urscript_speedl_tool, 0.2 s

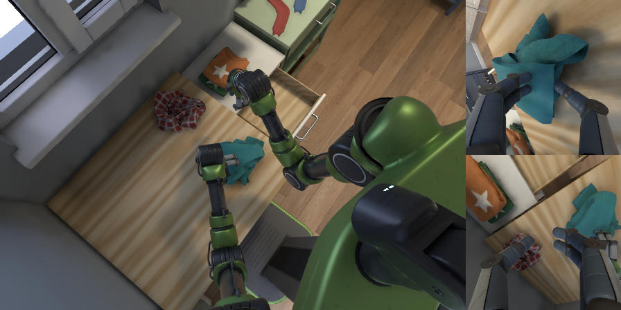R 36 946 497, -8 100 5, 43 8 -90, 30, tips 0 -24 146, 12 23 146, -12 24 146. L 20 1117 290, 54 82 21, -76 58 -30, 35, tips 0 26 145, 12 -26 147, -12 -26 147. Base. Camera 1918, 3 96 28, 100 -3 0

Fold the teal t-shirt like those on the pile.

speedl(in_tool([0.000, 0.000, 0.000, 0.00, 0.00, 0.00]), a=5) # right
rq_move(193) # right
set_thumb([0.000, 0.000, 0.000]) # right
set_index([0.000, 0.000, 0.000]) # right
set_middle([0.000, 0.000, 0.000]) # right
speedl(in_tool([0.000, -0.007, 0.000, 0.00, 0.00, 0.00]), a=5) # left
rq_move(216) # left
set_thumb([0.000, -0.022, 0.000]) # left
set_index([0.000, 0.023, 0.000]) # left
set_middle([0.000, 0.023, 0.000]) # left
set_base([0.000, 0.000, 0.00])
